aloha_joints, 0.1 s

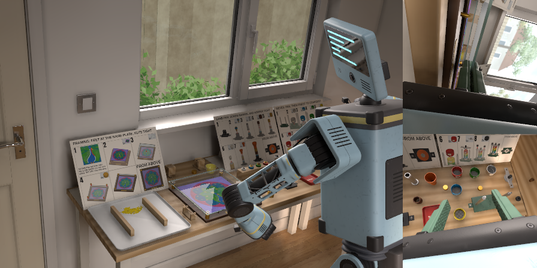R joints 99 82 -91 120 45 -64 -135, 499 -459 291, 65 -23 -72, -1 -95 30, 78. L joints 53 37 -108 89 -61 -84 41, 457 220 41, 100 0 1, -1 -1 100, 3. Torso joints 485. Base. Camera -799 1319 1051, 75 -54 -38, -55 -83 8
[0.929, 0.647, -1.884, 1.551, -1.063, -1.462, 0.715, 0.03, 1.723, 1.431, -1.592, 2.099, 0.779, -1.119, -2.361, 0.71, 0.485, 0.000, 0.000, 0.000]

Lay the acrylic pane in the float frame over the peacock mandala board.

[0.917, 0.631, -1.883, 1.515, -1.081, -1.470, 0.735, 0.00, 1.723, 1.432, -1.592, 2.099, 0.779, -1.118, -2.361, 0.71, 0.485, 0.000, 0.000, 0.000]
